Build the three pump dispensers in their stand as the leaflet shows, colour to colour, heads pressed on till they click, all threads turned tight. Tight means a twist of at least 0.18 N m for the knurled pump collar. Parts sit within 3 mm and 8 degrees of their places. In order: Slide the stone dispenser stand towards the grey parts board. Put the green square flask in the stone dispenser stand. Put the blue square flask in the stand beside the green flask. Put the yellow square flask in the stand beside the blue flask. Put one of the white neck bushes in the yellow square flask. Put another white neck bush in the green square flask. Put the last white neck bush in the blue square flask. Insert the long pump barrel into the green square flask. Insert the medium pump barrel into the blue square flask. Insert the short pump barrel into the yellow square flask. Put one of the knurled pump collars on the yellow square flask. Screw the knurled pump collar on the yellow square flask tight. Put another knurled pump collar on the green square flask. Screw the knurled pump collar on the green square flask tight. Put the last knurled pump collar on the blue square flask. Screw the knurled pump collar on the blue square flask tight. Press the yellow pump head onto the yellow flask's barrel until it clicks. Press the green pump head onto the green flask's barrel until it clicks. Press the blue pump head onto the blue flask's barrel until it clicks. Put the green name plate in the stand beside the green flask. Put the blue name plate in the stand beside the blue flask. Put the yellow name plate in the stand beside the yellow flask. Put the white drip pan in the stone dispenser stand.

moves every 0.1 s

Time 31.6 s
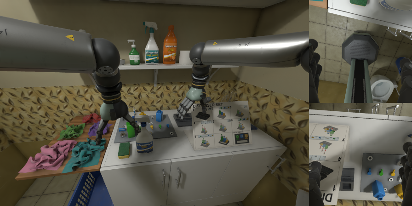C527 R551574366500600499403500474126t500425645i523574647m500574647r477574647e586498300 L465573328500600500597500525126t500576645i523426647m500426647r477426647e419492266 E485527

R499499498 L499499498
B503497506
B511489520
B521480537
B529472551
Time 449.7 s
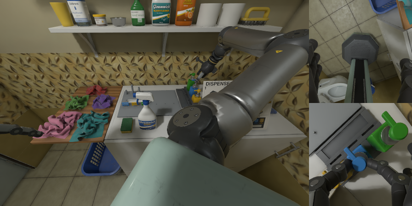C542 R579595416474594522558497582019t500479645i523579644m500516646r477580644e593520324 L402568275500600499550500587126t500576645i523426647m500426647r477426647e413486199 E439542

hold
R500501499
R500501498
R500501498
R501501498
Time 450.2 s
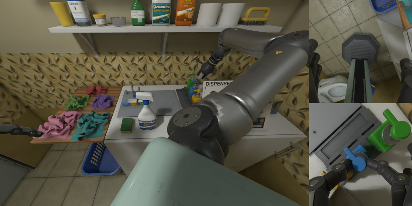C542 R579596416474594522558497582019t500479645i523579644m500516646r477580644e593521324 L402568275500600499550500587126t500576645i523426647m500426647r477426647e413486199 E439542

R500502498
R500502499
R501499499t500508497m500490496
R501498498i500499501m500489496r500499501
Rt500509497
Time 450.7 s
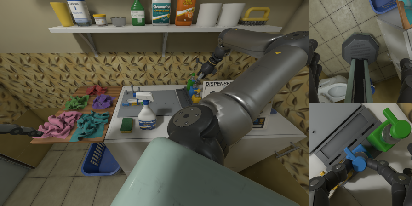C542 R579596416474594522558497582019t500479645i523579644m500516646r477580644e593521324 L402568275500600499550500587126t500576645i523426647m500426647r477426647e413486199 E439542

Rr500498501
Rm500488496
hold
R500499499t500509497i500499500
Rt500511496m500484494
Rt500512496m500483493
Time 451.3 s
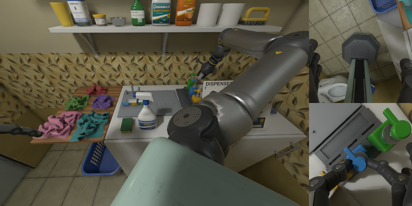C542 R579596416474594522558497582019t500480645i523578645m500516646r477578645e593521324 L402568275500600499550500587126t500576645i523426647m500426647r477426647e413486199 E439542

R500501498
R500504498
R500506498t500513495m500481492
R500506499t500517494m500475489
R501507499t500519492m500472486
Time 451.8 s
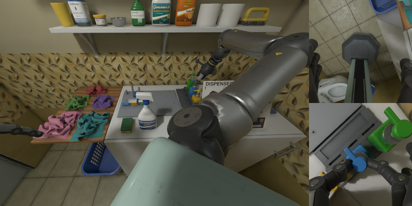C542 R579597417473594523558497582018t500481644i523577645m500516646r477578645e594522325 L402568276500600500550500587126t500576645i523426647m500426647r477426647e413486200 E439542

R501507499t500521491m500469484
R500507499t500523489m500465481
R500508499t500524489m500464480
hold
R500508499
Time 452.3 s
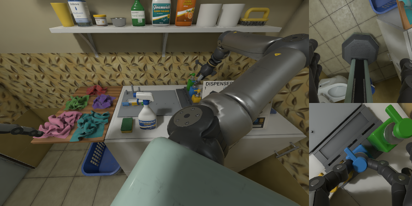C542 R579598417473594522558497582017t500481644i523577645m500516646r477578645e594523325 L402568276500600499550500587126t500576645i523426647m500426647r477426647e414486200 E439542

R500506499
R501506498
R501507499
hold
hold
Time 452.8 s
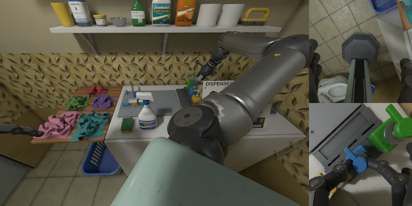C542 R579599417473594523558497582017t500481644i523577645m500516646r477578645e594523325 L402568276500600500550500587126t500576645i523426647m500426647r477426647e414486200 E439542

R501500500500500500500
hold
hold
hold
hold
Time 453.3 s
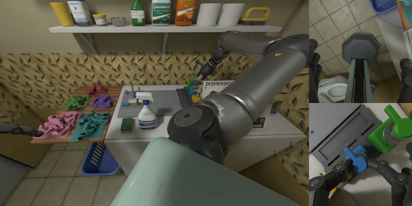C542 R579598417473594523558497582017t500481644i523577645m500516646r477578645e594523325 L402568276500600499550500587126t500576645i523426647m500426647r477426647e414486200 E439542

R500499499
hold
hold
hold
R501499498
Rt500515494m500476489
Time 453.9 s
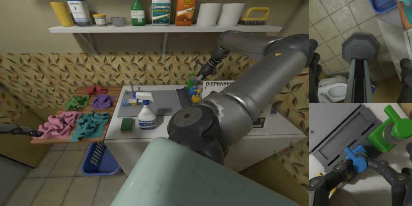C542 R579598417473594523558497582017t500481644i523577645m500516646r477578645e594523324 L402568275500600499550500587126t500576645i523426647m500426647r477426647e413486199 E439542

Rt500503499m500496499
Rt500499500m500500501
Rm500501500
Rt500499500
Rm500500499
Rt500496500i500502499m500504500r500502499
Rt500491500i500511494m500510500r500512494
Rt500486500i500517491m500513500r500514492
Rt500487501i500515491m500512500r500514492
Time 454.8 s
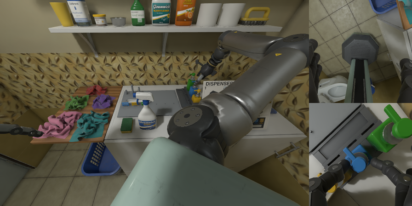C542 R579598417473594523558497582037t500472644i523587640m500526646r477587641e594523324 L402568275500600499550500587126t500576645i523426647m500426647r477426647e413486199 E439542

Rt500492500i500512492r500513491
Rt500497500i500509493r500511492
Rt500499500i500507494r500506495
Rr500504497
R500496498
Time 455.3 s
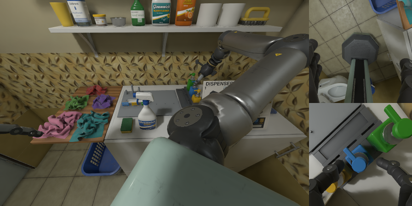C542 R579598417473594523558497582051t500465645i523601631m500533646r477601631e594523324 L402568275500600499550500587126t500576645i523426647m500426647r477426647e413486199 E439542

R499490498499500500500i500502499
R496482496500497498500r500502498
R488476495502491496500
R482472493504486495500
R478472492504484495500
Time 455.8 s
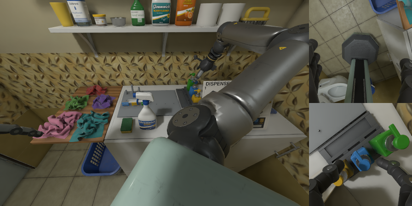C542 R574589415475594522547492588051t500464645i523603629m500533646r477601631e592516323 L402568275500600499550501587126t500576645i523426647m500426647r477426647e413486199 E439542

R476475492504483495500
R474480492504483494500
R471486492504483494500
R469492491504483495500
R467496490503483495500
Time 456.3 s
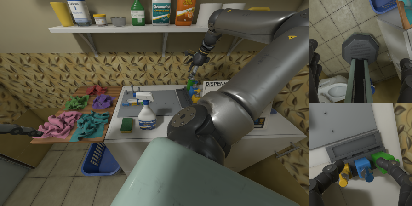C542 R559580411479595521515481597051t500464645i523603629m500533646r477601631e588509321 L402568275500600499550501587126t500576645i523426647m500426647r477426647e414486199 E439542

R466498490503483495500
R464499490504483495500e491492504
R465498490504483495500
R464498489503483494500
R465499489503483494500
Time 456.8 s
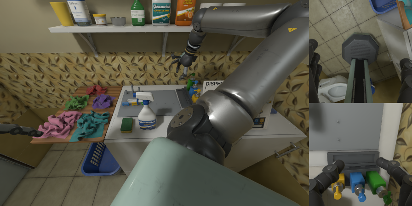C542 R539579407483596521481476595051t500464645i523603629m500533646r477601631e584504323 L402568275500600499550501587126t500576645i523426647m500426647r477426647e414486199 E439542

R465499490503483495500
R465498490503483495500
R465499490503483495500
R465499489503483495500
R465499489502483495500
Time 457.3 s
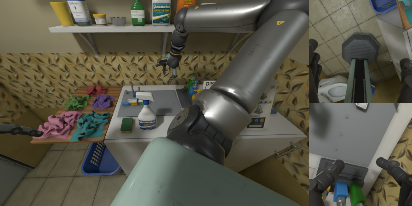C542 R520579402486597521449475582051t500464645i523603629m500533646r477601631e577501328 L402568275500600499550501587126t500576645i523426647m500426647r477426647e414486199 E439542

R465498490502483494500
R466499490502483494500
R466500490502482495500e477490510
R468503490502482495500
R471507491502483495500
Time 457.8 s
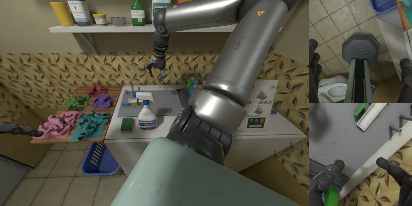C542 R501580397490597520422480559051t500464645i523603629m500533646r477601631e565496334 L402568275500600499550501587126t500576645i523426647m500426647r477426647e414486199 E439542

R475512492502483495500
R478518493502482495500
R481524494502483495500
R485528495501483495500
R487531495501482495500
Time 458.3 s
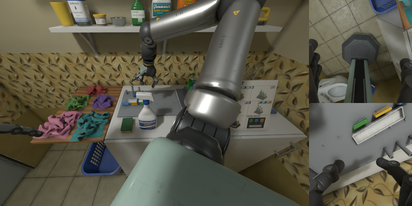C542 R489592394494598520405488530051t500464645i523603629m500533646r477601631e554496341 L402568275500600499550501587126t500576645i523426647m500426647r477426647e414486199 E439542

R488533495501482495500e479506515
R488534495501483495500e477506515
R488534496502484495500
R490534496502486496500
R495529497501492498500
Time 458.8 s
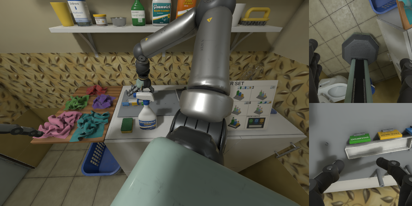C542 R483611393497598521400498499051t500464645i523603629m500533646r477601631e543501349 L402568275500600499550500587126t500576645i523426647m500426647r477426647e414486199 E439542

R499522498500497499500
R500510498500499500500
hold
hold
hold
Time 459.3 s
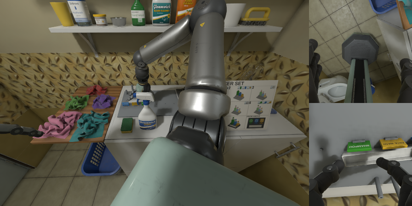C542 R482617392498598521400499496051t500464645i523603629m500533646r477601631e541503352 L403568275500600499550500587126t500576645i523426647m500426647r477426647e414486199 E439542

R501506499t500498500m500502500
R501514500500500501500
R500516500
R500514499
R500513498
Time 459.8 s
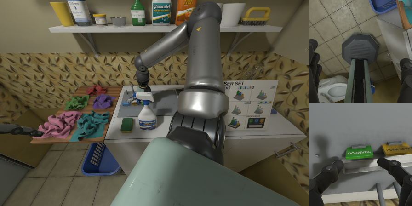C542 R482624393497598520400498496055t500463645i523603629m500535646r477601631e540507354 L403568275500600499550501587126t500576645i523426647m500426647r477426647e414486199 E439542

R501512498
R501506498
hold
hold
R500499499
Rt500503500m500497500r500502498
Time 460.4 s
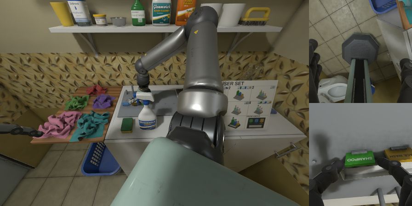C542 R482628393497598521400498496055t500463645i523603629m500535646r477601631e539509356 L402568275500600499550500587126t500576645i523426647m500426647r477426647e414486199 E439542

Rt500505500m500495500
hold
Rt500505500m500495500
Rt500501500m500499500
Rt500503500i500498501m500494499r500501499
R501492499t500504499i500495504m500493498r500498502e498495497
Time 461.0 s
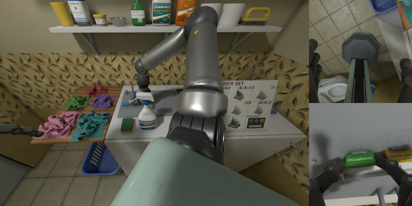C542 R482627393497598520400498496047t500466645i523601630m500531647r477600632e539509356 L403568275500600499550500587126t500576645i523426647m500426647r477426647e414486199 E439542

R501481499i500494505m500492498r500496503e501489493
R507476501501504500500t500505499i500494505m500493499r500496503e506488491
R517478507502510500500i500494505
R525482512504515499500i500493505r500495503
R528485515504517499500r500495504
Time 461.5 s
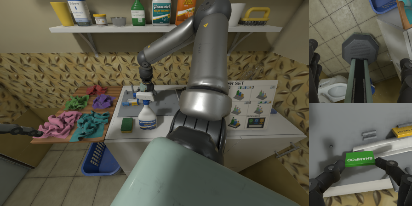C542 R490617397501597525401498512046t500467645i523592638m500530646r477593637e544504351 L403568275500600499550500587126t500576645i523426647m500426647r477426647e414486199 E439542

R530487516504518499500r500494504
R530489515505519498500i500497502
R530490514505518498500i500497502r500499500
R530490515505518498500r500499500e500496497
R531493516504518497500i500498501r500498501
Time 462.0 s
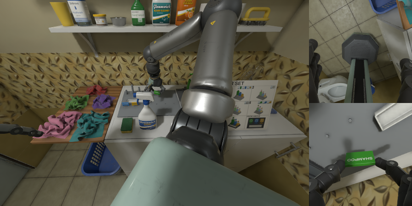C542 R507611406514594530411498545046t500467645i523588640m500530646r477588640e548502348 L402568275500600499550500587126t500576645i523426647m500426647r477426647e414486199 E439542

R531496516504518497500
R531497517504519497500
R531498517504518497500
R532499516504518496500
R532500516503518496500
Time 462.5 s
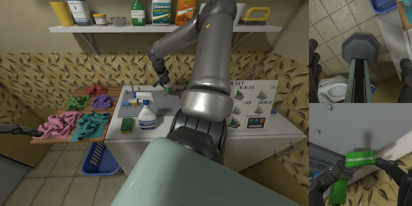C542 R524611416530591529432499573046t500467645i523587641m500530646r477587641e547504350 L402568275500600499550500587126t500576645i523426647m500426647r477426647e414486199 E439542

R531501517503519496500e489508509
R531502516503518496500e487509510
R531503516503518496500e487512511
R531504516503518496500
R531507517503518495500
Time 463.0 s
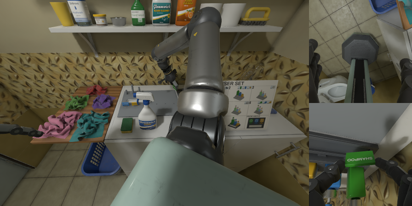C542 R542613426545587520461499592046t500467645i523587641m500530646r477587641e542510355 L402568275500600499550500587126t500576645i523426647m500426647r477426647e414486199 E439542

R531508516502518495500
R530509516502518495500
R530509516502518495500
R527510513501515496500
R521512508501510498500
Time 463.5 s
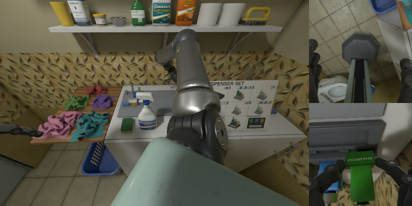C542 R557619434557582506492499600046t500467645i523587641m500530646r477587641e531524363 L402568275500600499550500587126t500576645i523426647m500426647r477426647e414486199 E439542

R514511504501505499500
hold
hold
hold
hold
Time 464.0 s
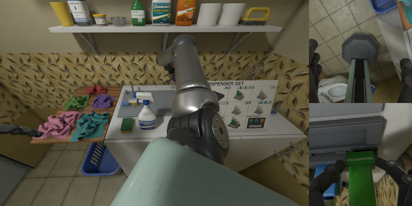C542 R559621435557582505494498600046t500467645i523587641m500530646r477587641e530529365 L402568275500600499550500587126t500576645i523426647m500426647r477426647e414486199 E439542

hold
R501499498
R503500498499500500500
R505500498497501500500
R506500499496502500500
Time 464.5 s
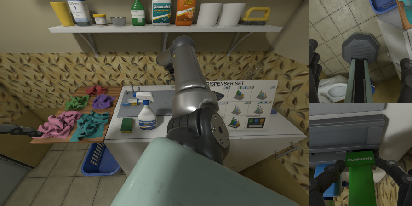C542 R560622435557582503495500600046t500467645i523587641m500530646r477587641e529530365 L402568275500600499550500587126t500576645i523426647m500426647r477426647e414486199 E439542

R506501499497502500500
R506501499497501500500
R506500498497501500500
R504500498498501500500
R501501498
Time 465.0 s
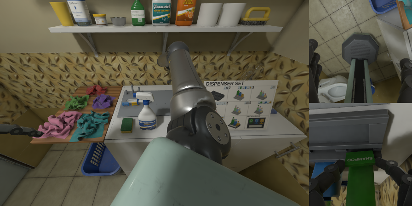C542 R563623435557582496498506600046t500467645i523587641m500530646r477587641e525535367 L402568275500600499550500587126t500576645i523426647m500426647r477426647e414486199 E439542

hold
R500500498
R501500498
R501500498
R500499499
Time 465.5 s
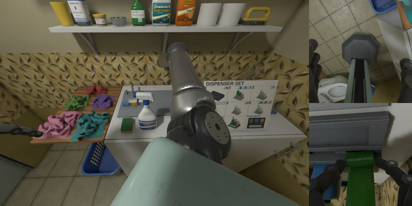C542 R563624435557582496498506600046t500467645i523587641m500530646r477587641e525536367 L402568275500600499550500587126t500576645i523426647m500426647r477426647e414486199 E439542

R500499500
hold
R501499498501499500500
R501500498503499500500
R501500497504499500500
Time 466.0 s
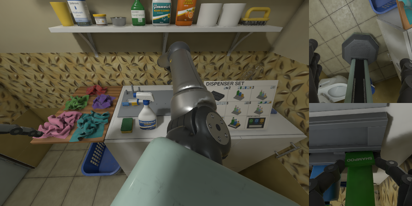C542 R563624435557582499497504600046t500466645i523587641m500530646r477587641e526535367 L402568275500600499550500587126t500576645i523426647m500426647r477426647e414486199 E439542

R501500497504499500500
R501500497503499500500
R501500497503499500500
R501500496503499500500
hold
